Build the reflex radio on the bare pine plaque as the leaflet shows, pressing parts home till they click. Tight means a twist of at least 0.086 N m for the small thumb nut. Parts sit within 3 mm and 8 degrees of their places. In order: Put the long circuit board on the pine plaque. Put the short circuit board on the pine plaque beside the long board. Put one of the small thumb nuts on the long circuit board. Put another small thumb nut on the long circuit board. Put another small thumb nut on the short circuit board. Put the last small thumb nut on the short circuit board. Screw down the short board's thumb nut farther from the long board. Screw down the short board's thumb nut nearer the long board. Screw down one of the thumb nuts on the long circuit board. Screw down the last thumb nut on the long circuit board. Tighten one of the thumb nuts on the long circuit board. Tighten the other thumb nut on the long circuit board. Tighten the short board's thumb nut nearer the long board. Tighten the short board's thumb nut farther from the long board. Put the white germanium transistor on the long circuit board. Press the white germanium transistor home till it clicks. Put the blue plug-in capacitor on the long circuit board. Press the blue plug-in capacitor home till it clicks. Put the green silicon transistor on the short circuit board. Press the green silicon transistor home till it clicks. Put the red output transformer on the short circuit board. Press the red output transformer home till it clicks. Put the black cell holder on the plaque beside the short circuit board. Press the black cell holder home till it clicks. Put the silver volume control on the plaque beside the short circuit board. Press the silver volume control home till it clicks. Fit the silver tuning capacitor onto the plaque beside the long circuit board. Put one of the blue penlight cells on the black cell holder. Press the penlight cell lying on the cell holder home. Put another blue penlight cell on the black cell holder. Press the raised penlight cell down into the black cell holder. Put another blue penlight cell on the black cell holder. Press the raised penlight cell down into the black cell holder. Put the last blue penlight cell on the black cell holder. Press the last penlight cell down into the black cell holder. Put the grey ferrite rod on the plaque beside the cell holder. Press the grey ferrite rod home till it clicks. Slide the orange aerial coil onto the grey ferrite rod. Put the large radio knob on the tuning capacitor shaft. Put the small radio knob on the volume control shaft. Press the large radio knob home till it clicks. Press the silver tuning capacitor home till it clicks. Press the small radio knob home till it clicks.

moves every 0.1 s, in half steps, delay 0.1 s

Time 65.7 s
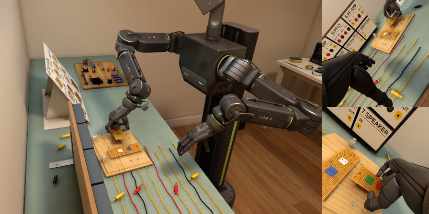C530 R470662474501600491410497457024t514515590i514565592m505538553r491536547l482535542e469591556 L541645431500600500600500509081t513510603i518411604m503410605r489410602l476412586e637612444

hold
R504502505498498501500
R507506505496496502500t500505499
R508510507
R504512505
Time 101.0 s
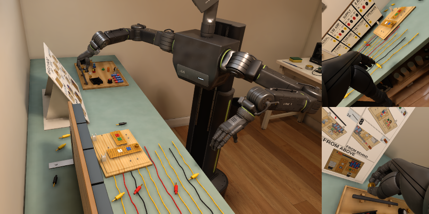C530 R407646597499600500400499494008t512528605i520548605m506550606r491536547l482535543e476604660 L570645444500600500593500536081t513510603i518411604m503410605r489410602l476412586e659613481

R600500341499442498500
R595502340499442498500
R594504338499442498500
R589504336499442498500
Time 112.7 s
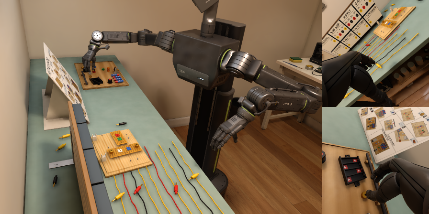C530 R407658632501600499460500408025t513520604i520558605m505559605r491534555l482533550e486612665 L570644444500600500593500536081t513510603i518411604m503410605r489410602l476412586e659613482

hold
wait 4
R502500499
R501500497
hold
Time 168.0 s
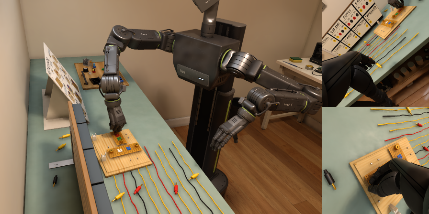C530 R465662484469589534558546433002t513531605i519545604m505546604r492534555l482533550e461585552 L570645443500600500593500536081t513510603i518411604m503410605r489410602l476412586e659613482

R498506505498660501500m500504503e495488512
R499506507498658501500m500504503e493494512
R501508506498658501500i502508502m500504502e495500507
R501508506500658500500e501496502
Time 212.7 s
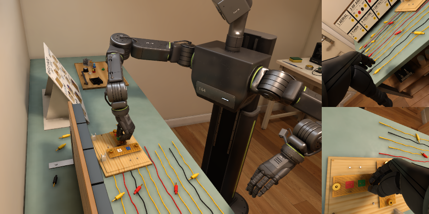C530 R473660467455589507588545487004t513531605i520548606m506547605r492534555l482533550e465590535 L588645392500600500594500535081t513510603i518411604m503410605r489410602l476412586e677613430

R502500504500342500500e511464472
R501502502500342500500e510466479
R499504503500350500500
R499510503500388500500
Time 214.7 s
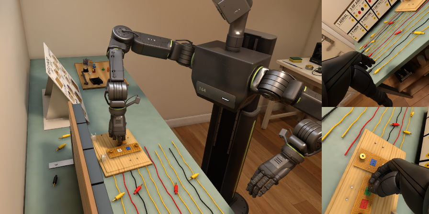C530 R474662468503589545494545411002t513531605i520546604m505547605r492534555l482533550e465582537 L588645392500600500594500535081t513510603i518411604m503410605r489410602l476412586e677613430

R502506504500662500500
R502506504500662500500i502508503
R502508504500662500500e503492492
R502508504499664498500i502509502m500504502e504492485
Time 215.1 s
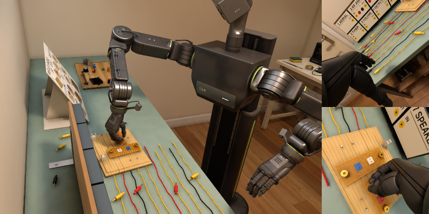C530 R475662467537589527429545446003t513531605i520546605m506548605r492534555l482533550e465583538 L588645392500600500594500535081t513510603i518411604m503410605r489410602l476412586e677613430

R502508504500662500500i502510502e504494480
R502508504500662500500e506492475
R502506504502654499500e507488470
R502498504500614500500i502510503
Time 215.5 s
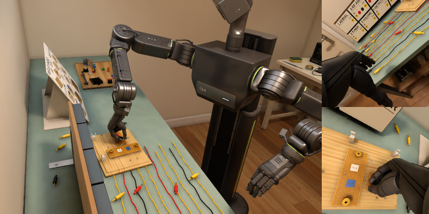C530 R476662466545589494412546510003t513531605i520546605m505547605r492534555l482533550e466581536 L589645392500600500594500535081t513510603i518411604m503410605r489410602l476412586e677613430

R500490504500568500500
R500488504
hold
Rm500497499
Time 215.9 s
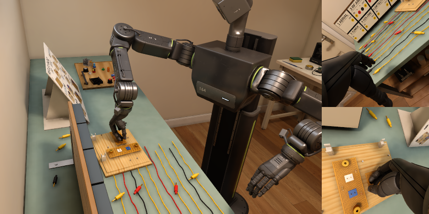C530 R476661466540589478422546542008t513531605i521552607m506551607r492534555l482533550e467579534 L588645392500600500594500535081t513510603i518411604m503410605r489410602l476412586e677613430

R499498503i500503500
Ri500501500
Ri500499499m500498499
R498498501500498500500i500497499
R497492499500484500500i499495499
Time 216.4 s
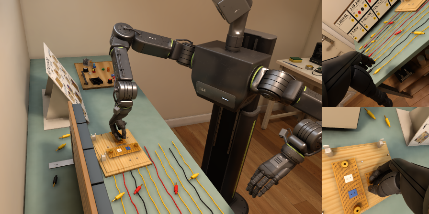C530 R475660466540589477422546543007t513531605i521554607m506548606r492534555l482533550e467579534 L588645392500600500594500535081t513510603i518411604m503410605r489410602l476412586e677613430

R497484495500466500500i499495499
R495486489499444498500i499496499
R493490486499426498500e500500500
R491496482497416499500e499506498
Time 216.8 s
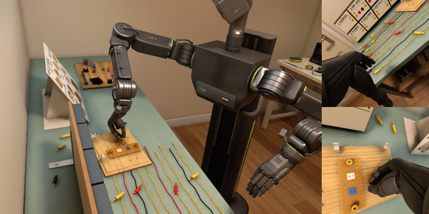C530 R475659465544589485416546528004t513531605i520548606m506547605r492534555l482533550e467579534 L588645392500600500594500535081t513510603i518411604m503410605r489410602l476412586e677613430

R491498482497410499500e499506498
R491498482497408499500e498512496
R492498484497408499500e498512496
R492498484497408499500e497516495
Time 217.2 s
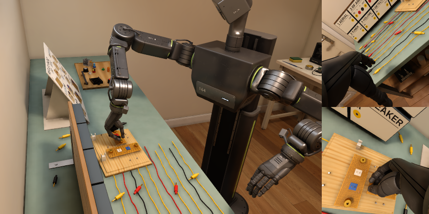C530 R474658463546588507413547485004t513531605i520548605m506547605r492534555l482533550e466580534 L588645392500600500594500535081t513510603i518411604m503410605r489410602l476412586e677613430

R494498483495408498500e497516495
R494498483495406498500e497516495
R495500485495406498500
R497498484495406498500
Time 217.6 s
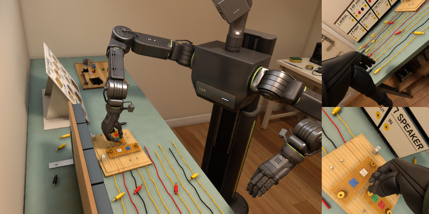C530 R472658460537588529436547439004t513531605i520548605m506547605r492534555l482533550e466583533 L588645392500600500594500535081t513510603i518411604m503410605r489410602l476412586e677613430

R497498484495408498500
R497498484495408498500
R496498487495408498500e500522482
R496498487495408498500e501522479
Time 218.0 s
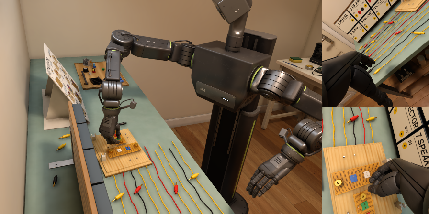C530 R471658458522589541468546417004t513531605i520548605m506547605r492534555l482533550e466585532 L588645392500600500594500535081t513510603i518411604m503410605r489410602l476412586e677613430

R496498487495406498500e503518479
R498498487493406499500
R496498488492406497500
R497500490492408497500
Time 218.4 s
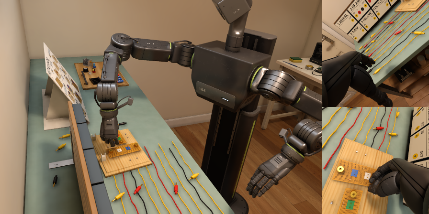C530 R470658455501590544513544411004t513531605i520548605m506547605r492534555l482533550e466588529 L588645392500600500594500535081t513510603i518411604m503410605r489410602l476412586e677613430

R497500490494408496500
R497498490494408496500e507518474
R496498491492408497500e507516470
R496498491492406497500e510504471
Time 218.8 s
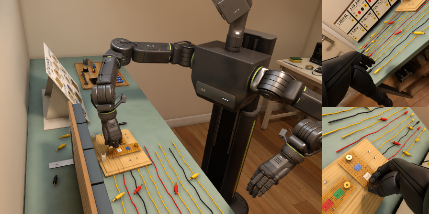C530 R468658453480592535560539431004t513531605i520548605m506547605r492534555l482533550e467593524 L588645392500600500594500535081t513510603i518411604m503410605r489410602l476412586e677613430

R496498491492406497500e513492467
R496498491492408497500e515480459
R494498492492408497500e518472460
R494498492492408497500e519474462
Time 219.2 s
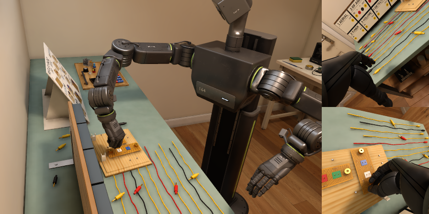C530 R467658451468593518587536467004t513531605i520548605m506547605r492534555l482533550e469591519 L588645392500600500594500535081t513510603i518411604m503410605r489410602l476412586e677613430

R492502493490410498500e517480463
R493508495492422497500e516486470
R494514496492438497500e511498477
R496512497495460498500
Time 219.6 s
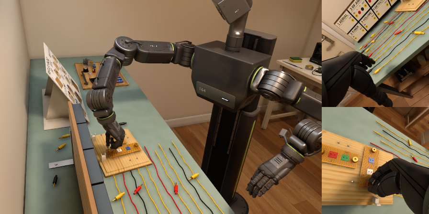C530 R466659449466594500594534503004t513531605i520548605m506547605r492534555l482533550e471588515 L588645392500600500594500535081t513510603i518411604m503410605r489410602l476412586e677613430

hold
R499502503500492500500
R499500503
hold
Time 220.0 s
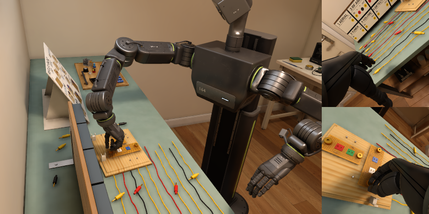C530 R466660448467594495593534514004t513531605i520548605m506547605r492534555l482533550e472589513 L588645392500600500594500535081t513510603i518411604m503410605r489410602l476412586e677613430

R501500502
hold
hold
hold
R502500504
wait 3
R497498504
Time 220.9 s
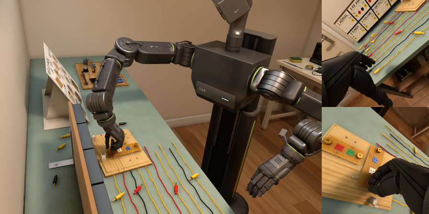C530 R466660448467594495593534514004t513531605i520548605m506547605r492534555l482533550e472589513 L588645392500600500594500535081t513510603i518411604m503410605r489410602l476412586e677613430

R495498504
R494502505
R495506504
R497510504
R498514501499508503500
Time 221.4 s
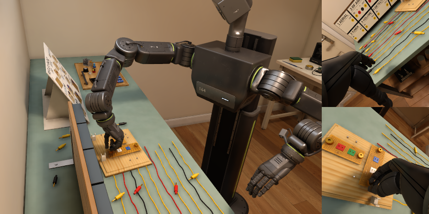C530 R465661449467594495593534514004t513531605i520548605m506547605r492534555l482533550e472589513 L588645392500600500594500535081t513510603i518411604m503410605r489410602l476412586e677613430

R499512503499548503500
R497510504501596502500e492490524
R495508504500634500500e487482533
R495506504500654500500m500501501e485478543
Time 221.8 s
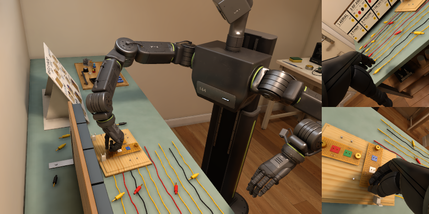C530 R466662449465594501594535496002t513531605i519545604m506546605r492534555l482533550e471589515 L589645392500600500594500535081t513510603i518411604m503410605r489410602l476412586e677613430

R496506506498660501500i501504502m500502501
R499506507498662501500i501505502e485482547
R499506507497662499500i501506502m500503501e487488542
R502506508497662499500i501507502e490492534
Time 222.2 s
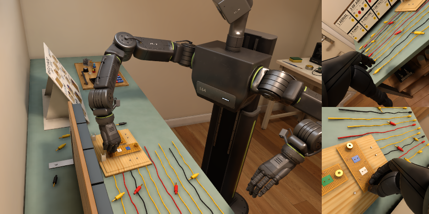C530 R466662450479593530551536422001t513531605i519544604m505546604r492534555l482533550e468584523 L589645392500600500594500535081t513510603i518411604m503410605r489410602l476412586e677613430

R503506505497664499500m500503502e494492525
R503506505497664499500i502508503e496496515
R504508503498664501500
R504508503498664501500i502509503m500503502e503504487
